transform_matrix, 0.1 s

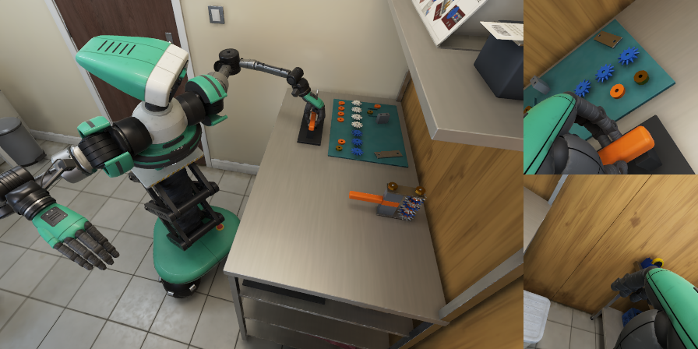R 415 -366 252, 30 9 -95, 92 25 31, 96, tips 15 -12 123, 21 106 124, 4 106 125, -13 107 122, -28 104 102. L 328 586 91, 2 -6 -100, -85 -52 1, 19, tips 15 -29 124, 23 -63 126, 6 -63 125, -10 -43 56, -22 -42 50. Base. Camera 909 -321 815, -50 49 -71, 71 71 -1
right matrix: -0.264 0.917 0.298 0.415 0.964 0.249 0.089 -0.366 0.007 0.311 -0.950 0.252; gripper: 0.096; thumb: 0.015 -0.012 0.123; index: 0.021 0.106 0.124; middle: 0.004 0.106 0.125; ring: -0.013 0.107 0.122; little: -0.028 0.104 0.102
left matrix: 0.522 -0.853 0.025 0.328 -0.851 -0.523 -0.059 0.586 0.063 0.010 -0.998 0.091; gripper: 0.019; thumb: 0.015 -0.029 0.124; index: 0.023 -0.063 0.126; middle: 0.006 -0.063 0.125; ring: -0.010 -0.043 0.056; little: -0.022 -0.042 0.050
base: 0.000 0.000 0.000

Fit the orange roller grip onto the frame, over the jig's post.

left matrix: 0.522 -0.853 0.024 0.328 -0.851 -0.522 -0.058 0.586 0.062 0.010 -0.998 0.091; gripper: 0.005; thumb: 0.015 -0.028 0.124; index: 0.023 -0.062 0.126; middle: 0.006 -0.062 0.125; ring: -0.011 -0.043 0.056
